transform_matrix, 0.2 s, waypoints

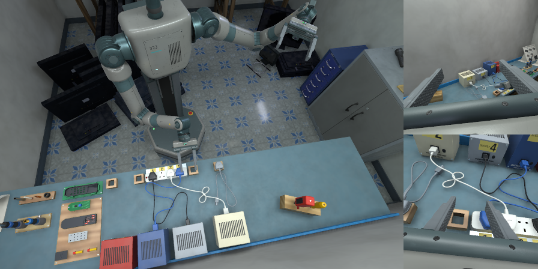R 596 -115 92, 76 -24 -61, -29 -96 0, 68. L 437 488 549, 64 -77 -7, -76 -64 12, 128. Base. Camera 860 -199 1150, -36 21 -91, 45 89 3
right matrix: 0.581 -0.292 0.760 0.596 -0.174 -0.956 -0.235 -0.115 0.795 0.004 -0.606 0.092; gripper: 0.068
left matrix: 0.133 -0.761 0.635 0.437 0.020 -0.639 -0.769 0.488 0.991 0.115 -0.070 0.549; gripper: 0.128
base: 0.000 0.000 0.000

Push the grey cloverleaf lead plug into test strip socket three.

right matrix: 0.580 -0.289 0.761 0.620 -0.174 -0.957 -0.231 -0.045 0.796 0.002 -0.606 0.097
left matrix: 0.131 -0.762 0.635 0.437 0.019 -0.638 -0.770 0.488 0.991 0.113 -0.069 0.549
